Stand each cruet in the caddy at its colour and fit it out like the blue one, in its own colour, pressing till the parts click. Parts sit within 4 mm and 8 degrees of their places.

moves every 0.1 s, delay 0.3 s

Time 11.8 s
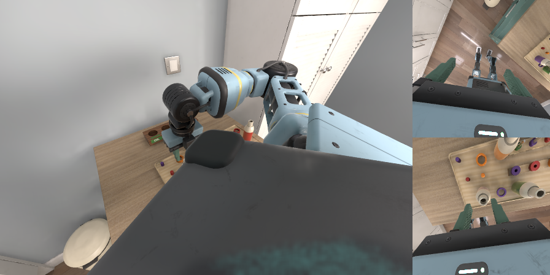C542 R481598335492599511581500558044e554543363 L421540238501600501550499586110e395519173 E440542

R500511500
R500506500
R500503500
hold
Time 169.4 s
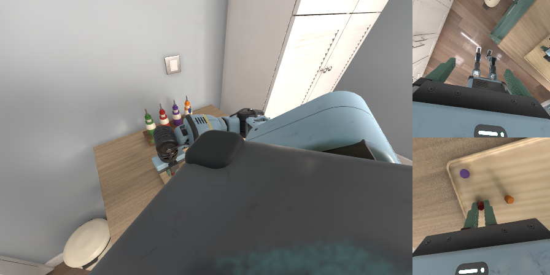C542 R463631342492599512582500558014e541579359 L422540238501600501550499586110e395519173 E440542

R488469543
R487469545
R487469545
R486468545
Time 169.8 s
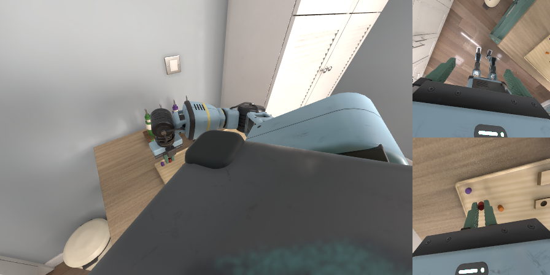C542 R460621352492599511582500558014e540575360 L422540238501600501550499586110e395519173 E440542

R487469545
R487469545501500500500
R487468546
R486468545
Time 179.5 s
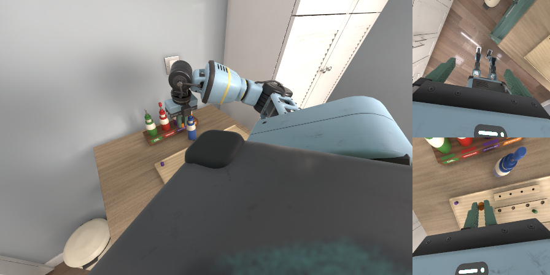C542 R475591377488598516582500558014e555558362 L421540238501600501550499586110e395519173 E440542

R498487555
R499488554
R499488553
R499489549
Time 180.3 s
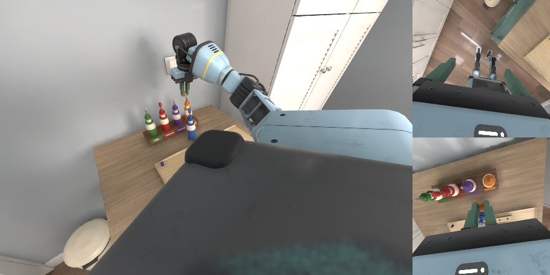C542 R474579421487598515581502558014e534555365 L421540238501600501550499586110e395519173 E440542

R500504508
R500503504
R500502502
hold
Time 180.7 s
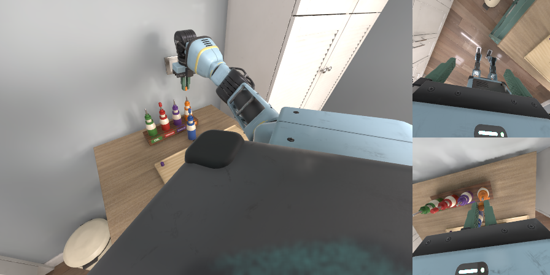C542 R474579432488598516581501558014e524550364 L421540238501600501550499586110e395519173 E440542

hold
hold
hold
hold
R499505500
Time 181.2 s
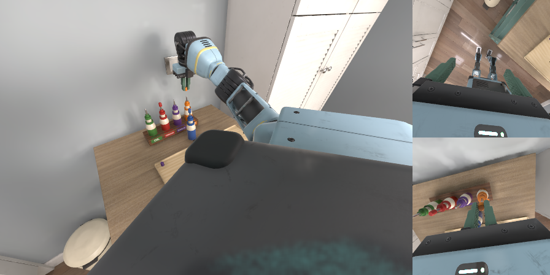C542 R474579433488598517581500558014e523550364 L421540238501600501550499586110e395519173 E440542

R499510500
R499513500
R500515500
R500515500
R500513500
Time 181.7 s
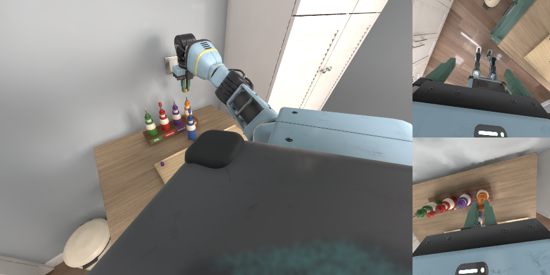C542 R474583433488598517581500558014e523551364 L421540238501600501550499586110e395519173 E440542

R499513500
R500515499
R500514499
R500516500
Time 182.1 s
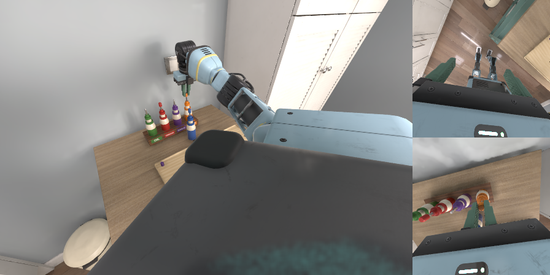C542 R474589433488598517581500558014e525555364 L421540238501600501550499586110e395519173 E440542

R500517501
hold
hold
hold
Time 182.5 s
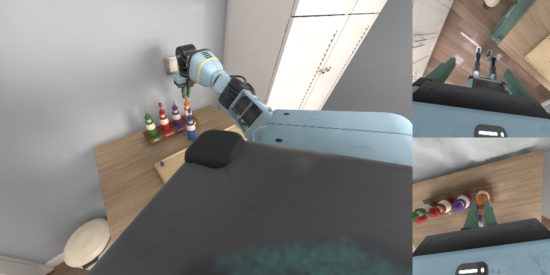C541 R473590434487597518582500558014e526556365 L421540238501600501550499586110e395519174 E440542

R500507501
R500502501499500499514
R499501501
hold
hold
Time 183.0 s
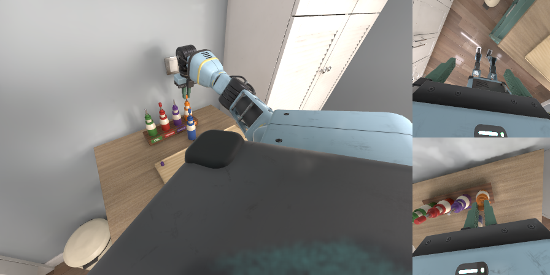C541 R474590433487598518581500558014e526556365 L421540238501600501550499586110e395519173 E440542

R500497499
R500494499
R501489500
R503484498
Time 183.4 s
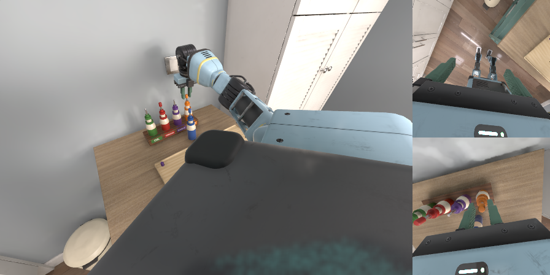C542 R474591433488598517581500558028e526556364 L421540238501600501550499586110e395519173 E440542

R507483494
R516494487
R525507480499500499500
R532518474498500499500
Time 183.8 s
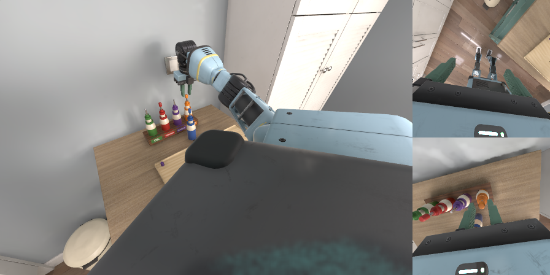C542 R474585432488598517581500558028e527553364 L421540238501600501550499586110e395519173 E440542

R535524470
R537527469498500499500
R537526468
R537526468498500500500
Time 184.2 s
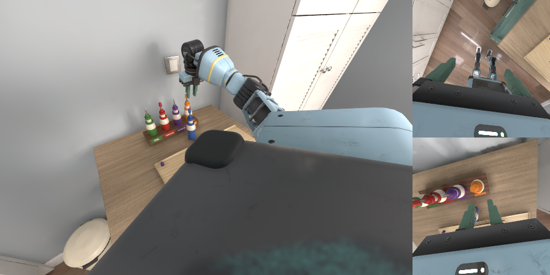C542 R483587425489598517582500558028e542557364 L421540238501600501550499586110e395519173 E440542

R537526468497500500500
R537527468497500499500
R537526468
R537526468498500499500e528466479
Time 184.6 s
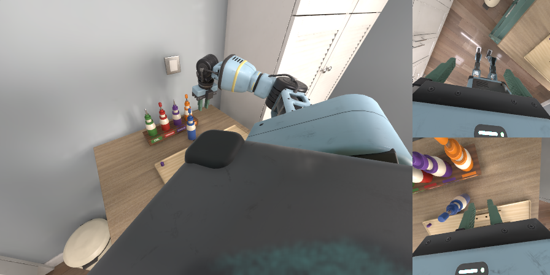C542 R501599410490598516582499558028e572547357 L421540238501600501550499586110e395519173 E440542

R536525469e522473480
R536525470498500500500
R535524471
R530520475498500499500
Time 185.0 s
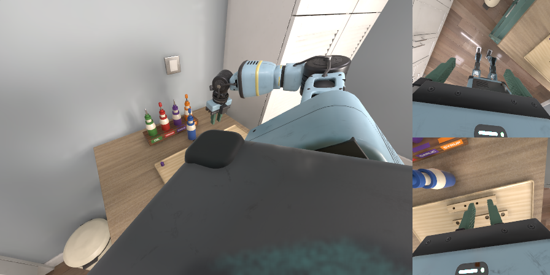C542 R514609399491599514582499558028e582535351 L421540238501600501550499586110e395519173 E440542

R526518478
R521515482
R516511486
R511508491
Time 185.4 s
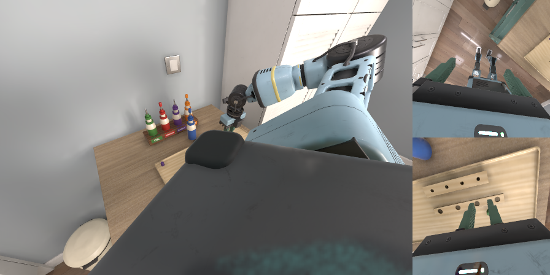C542 R530619386492599512582500558028e589524342 L422539238501600501550499586110e395519173 E440542

R507504495
R503502497
hold
hold
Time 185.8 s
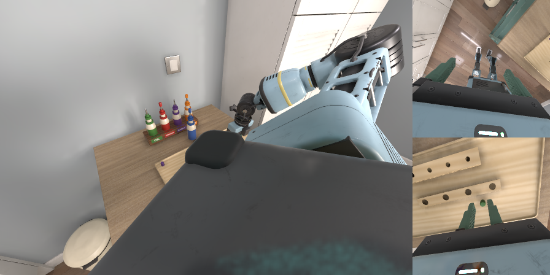C542 R536624381492599512582500558028e591522340 L422539238501600501550499586110e395519173 E440542

hold
hold
R500506500
R500512500
R500517500
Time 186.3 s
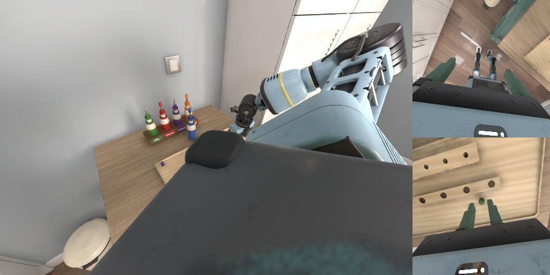C542 R537624380492599512582500558028e591521339 L422539238501600501550499586110e396519173 E440542

R500517500
R500513500
R500508500
hold
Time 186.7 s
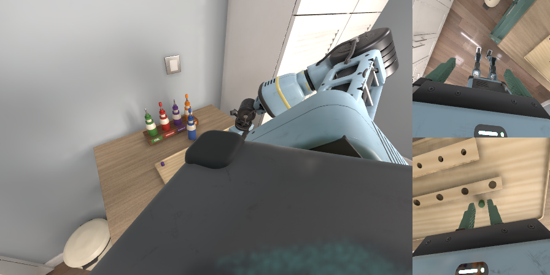C542 R537629380492599512582500558028e590523341 L422540238501600501550499586110e396519173 E440542

hold
R500500500500500500472
hold
hold
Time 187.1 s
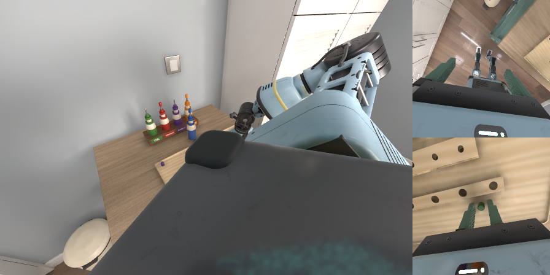C542 R537632380492599512582500558028e589525343 L422539238501600501550499586110e395519173 E440542

hold
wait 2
R500493500
R498485500e506495494
R494471501e508492490
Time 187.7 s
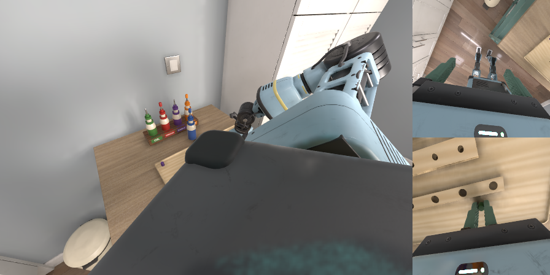C542 R537632380492599512582500558014e589525343 L422540238501600501550499586110e396519173 E440542

R488461503
R477458505
R465459507
R457466508
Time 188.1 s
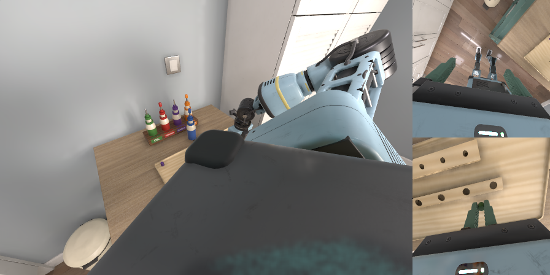C542 R535624380492599512582500558014e591522340 L421540238501600501550499586110e395519173 E440542

R452473509
R448479510
R446483510
R446484510501500500500
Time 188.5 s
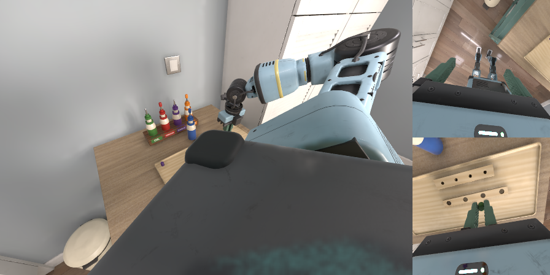C542 R520607383492599511582500558014e587527345 L422540238501600501550499586110e395519173 E440542

R446484511
R446485511e445558523
R446485511
R444483510
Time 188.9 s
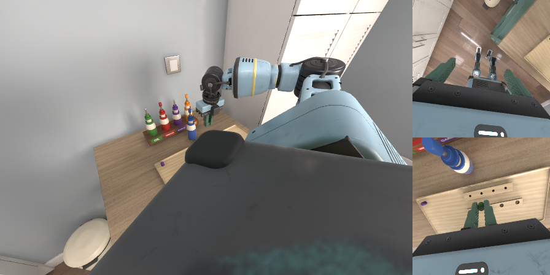C542 R497599387492599511582500558014e571548358 L422540238501600501550499586110e395519173 E440542

R444485509501500500500
R444485509e437505504
R446484509e442491501
R446484510e443482498
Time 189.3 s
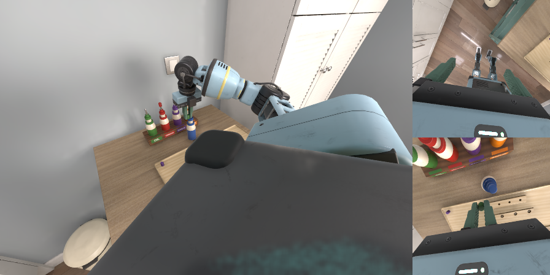C542 R476593391492599510582501558014e551562363 L421540238500600501550499586110e395519173 E440542

R447484510e444480494
R451486510
R456488509
R465490508
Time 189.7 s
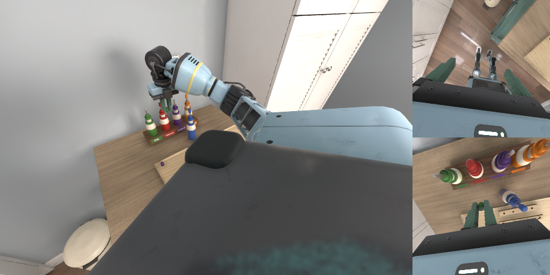C542 R453587395492599510582500558014e524560363 L421540238500600501550499586110e395519173 E440542

R473493506
R483496504
R491498503
R496499502
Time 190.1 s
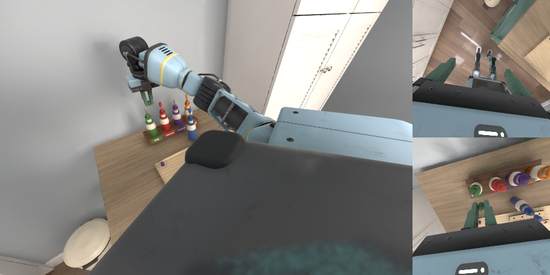C542 R435581398492599510582500558014e503552358 L422540238501600501550499586110e396519173 E440542

R497499501
hold
hold
hold
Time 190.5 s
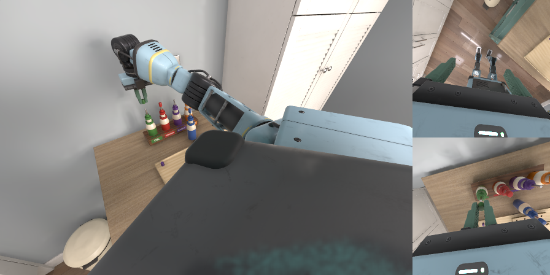C542 R429580399492599511582500558014e496548354 L422540238501600501550499586110e395519173 E440542

hold
hold
R501507500
R501514500
R500517500
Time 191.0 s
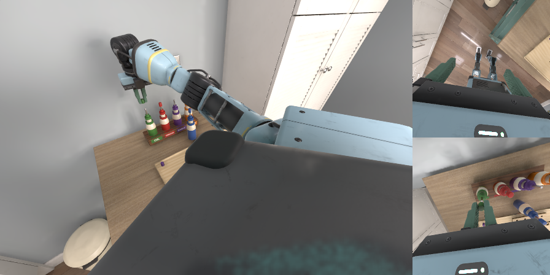C542 R429579399492599511582500558014e496548354 L422540238501600501550499586110e395519173 E440542

R500516500
R500517500
R500517500
R500516500
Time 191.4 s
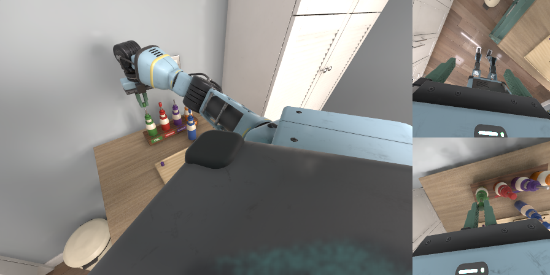C542 R429585399492599511582500558014e497551355 L422540238501600501550499586110e395519173 E440542

R500514500
hold
R501514501
hold
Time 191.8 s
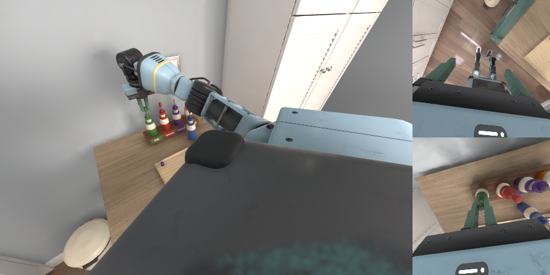C542 R429590400491599511582501558014e498554356 L421540238500600501550499586110e395519173 E440542

hold
R501507501
R500502501500500499514
R500500502500500499500
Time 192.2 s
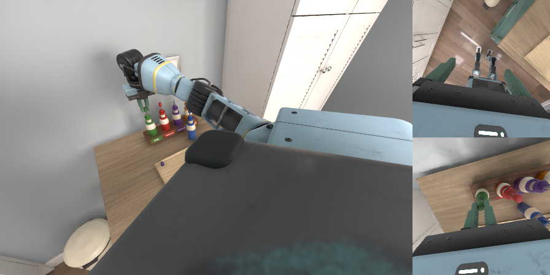C541 R429590400491599512582501558014e498555356 L421540238501600501550499586110e395519173 E440542

hold
hold
hold
R500495500
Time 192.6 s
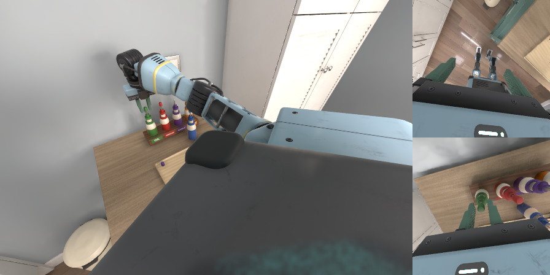C542 R429590399492599512582500558028e499555355 L422540238501600501550499586110e396519173 E440542

R500489500
R501482497
R503481493500500500493
R508492484
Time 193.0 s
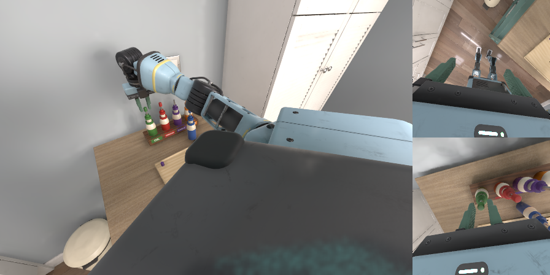C542 R429587399492599512582500558028e498553355 L422539238501600501550499586110e396519173 E440542

R512508476
R515522469
R516529465
R517534463499500500500
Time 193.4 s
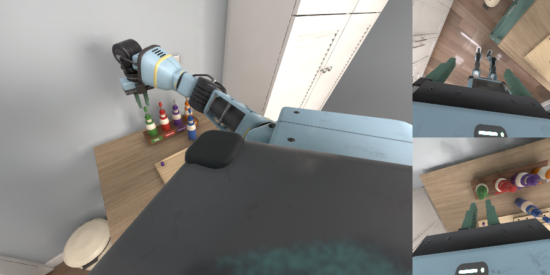C542 R431583395492599512582500558021e501553357 L422540238501600501550499586110e396519173 E440542

R517536463
R518536463
R517535463
R517534464
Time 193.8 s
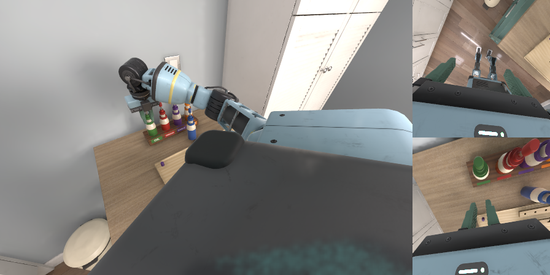C542 R439597378492599512582500558021e517566361 L422540238501600501550499586110e395519173 E440542

R516533466
R514530469
R512526474
R509522481499500500500
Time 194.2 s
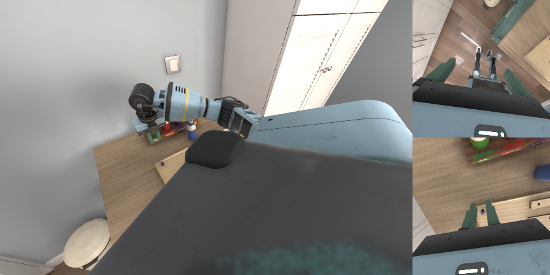C542 R445610365492599512582500558021e524572361 L422540238501600501550499586110e395519173 E440542

R506518487
R504514492
R502509497
R500504499
